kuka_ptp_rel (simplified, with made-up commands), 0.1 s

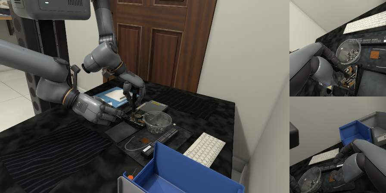R joints 29 61 -69 109 145 28 -10, 518 -95 642, 30 82 -49, 94 -35 0, 8, tips 17 29 123, 25 64 125, 6 44 75, -13 40 67. L joints 14 3 -50 86 -26 -100 92, 486 41 623, -3 8 -100, -73 -69 -3, 7, tips 16 -34 123, 24 -57 124, 6 -59 124, -14 -43 56. Torso joints 527. Base. Camera 883 -468 960, -50 74 -44, 81 59 7

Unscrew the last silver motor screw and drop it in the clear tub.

R: PTP_REL {A1 -0.04, A2 0.03, A3 0.05, A4 -0.03, A5 -0.07, A6 -0.08, A7 0.10}
R: GRIP(7.8)
L: PTP_REL {A1 -0.77, A2 5.02, A3 -1.75, A4 4.96, A5 2.57, A6 5.61, A7 -7.23}
L: GRIP(0.0)
